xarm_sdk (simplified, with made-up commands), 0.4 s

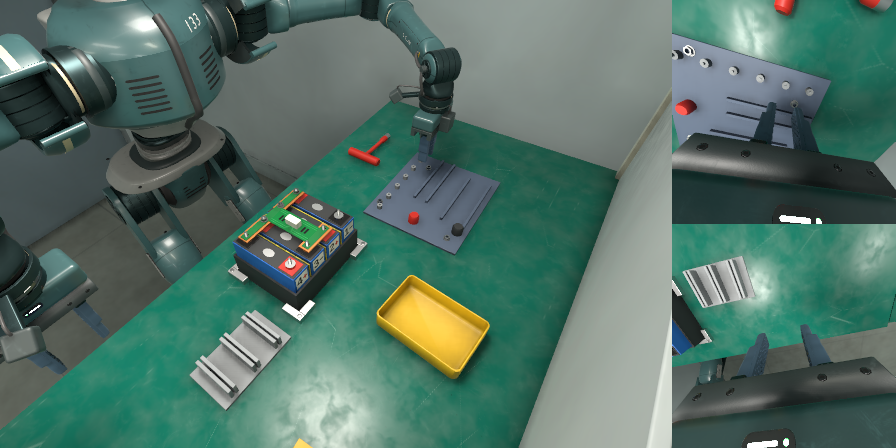R 400 -372 992, 0 0 -100, 8 -100 0, 46. L 452 370 866, -1 -1 -100, -13 99 0, 23. Base. Camera 791 -312 1425, -47 49 -73, 76 65 -4
right.set_servo_cartesian([400.1, -371.7, 991.7, 179.8, -0.1, 4.8])
right.set_gripper_position(354)
left.set_servo_cartesian([452.3, 369.6, 865.5, -179.8, -0.6, -172.4])
left.set_gripper_position(178)
base.move(0.0, 0.0, 0.0)

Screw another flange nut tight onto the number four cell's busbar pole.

right.set_servo_cartesian([400.1, -371.7, 991.5, 179.8, 0.0, 4.8])
left.set_servo_cartesian([457.1, 391.9, 848.7, -180.0, -0.2, -172.4])
